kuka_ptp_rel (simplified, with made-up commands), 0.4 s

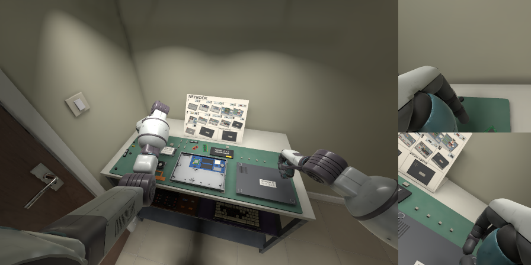R joints 41 61 -47 124 30 -70 56, 599 -269 142, 6 1 -100, 100 0 6, 0, tips 24 46 133, 27 71 135, 9 54 93. L joints 50 10 7 64 -36 -102 105, 777 528 72, 22 12 -97, 52 -86 1, 6, tips 21 -39 153, 23 -77 155, 9 -54 93. Torso joints 554. Base. Head 13 41. Camera 130 18 722, 74 17 -65, 22 -98 0

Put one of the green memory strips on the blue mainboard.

R: PTP_REL {A1 -0.45, A2 0.96, A3 0.27, A4 0.27, A5 -0.01, A6 0.51, A7 -0.13}
L: PTP_REL {A1 4.60, A2 -1.20, A3 1.35, A4 -9.10, A5 -2.46, A6 -0.13, A7 9.88}
